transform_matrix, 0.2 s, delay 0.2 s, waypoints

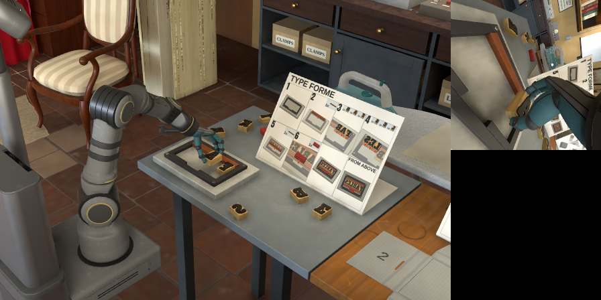R 488 35 71, 1 -41 -91, 100 0 1, 45, tips 13 10 104, 18 67 105, 3 68 105. Base. Camera -529 -1072 1044, 59 61 -53, 72 -70 0
matrix: -0.001 1.000 0.008 0.488 0.911 0.005 -0.412 0.035 -0.412 0.007 -0.911 0.071; gripper: 0.045; thumb: 0.013 0.010 0.104; index: 0.018 0.067 0.105; middle: 0.003 0.068 0.105
base: 0.000 0.000 0.000

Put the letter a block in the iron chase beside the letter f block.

matrix: -0.001 1.000 0.007 0.488 0.911 0.004 -0.411 0.036 -0.411 0.006 -0.911 0.067; gripper: 0.030; thumb: 0.014 0.024 0.103; index: 0.018 0.058 0.104; middle: 0.003 0.062 0.105
base: 0.000 0.000 0.001
